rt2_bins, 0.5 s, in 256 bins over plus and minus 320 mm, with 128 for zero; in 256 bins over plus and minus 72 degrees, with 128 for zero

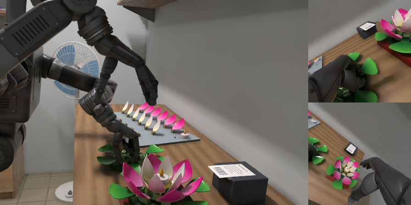R 329 -462 302, 0 0 -100, 100 0 0, 96, tips 15 -12 123, 21 106 124, 4 106 125, -13 107 122, -28 104 102. L 389 -207 43, 3 -24 -97, -100 8 -5, 11, tips 15 -29 124, 15 -66 125, 6 -43 74, -10 -40 66, -21 -38 59. Base. Camera 233 -1069 425, 26 94 -21, 97 -25 6

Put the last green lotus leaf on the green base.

0 128 128 128 128 128 128 0 128 128 128 128 128 128 128 128 128 128 128 128 128 128 128 129 149 150 128 128 119 216 128 129 128 128 127 128 128 128 128 128 128 128 128 128 128 128 128 128
